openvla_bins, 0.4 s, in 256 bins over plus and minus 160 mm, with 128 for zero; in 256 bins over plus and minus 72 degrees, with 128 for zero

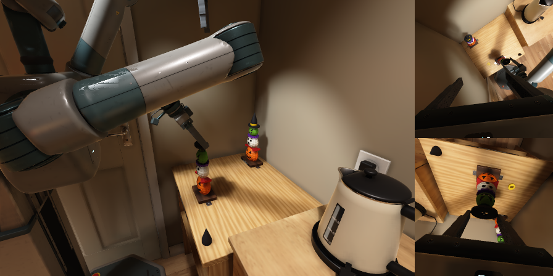R -23 15 777, 55 68 48, -34 -35 87, 79. L -8 -471 794, 10 92 37, -9 38 -92, 128. Base. Camera 577, -3 -92 -38

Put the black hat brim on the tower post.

128 139 133 128 128 128 143 128 128 128 128 128 128 255 128 128 128
